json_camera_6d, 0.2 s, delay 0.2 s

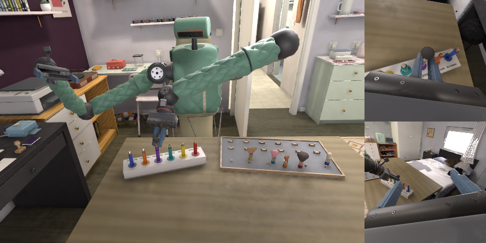R -469 -166 822, 67 37 -65, -70 0 -72, 110. L -95 83 813, -18 91 -37, -96 -8 27, 13. Base. Camera 555, -5 -89 -46
{"right": {"position": [-0.469, -0.166, 0.822], "rotation": [0.269, -0.929, -0.254, -0.695, -0.005, -0.719], "gripper": 0.110}, "left": {"position": [-0.095, 0.083, 0.813], "rotation": [-0.217, -0.402, -0.890, -0.960, -0.080, 0.270], "gripper": 0.013}, "base": [0.000, 0.000, 0.000]}

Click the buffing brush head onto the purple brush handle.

{"right": {"position": [-0.470, -0.164, 0.821], "rotation": [0.268, -0.929, -0.255, -0.696, -0.003, -0.718], "gripper": 0.110}, "left": {"position": [-0.093, 0.099, 0.819], "rotation": [-0.231, -0.366, -0.901, -0.959, -0.070, 0.275], "gripper": 0.000}, "base": [0.000, 0.000, 0.000]}
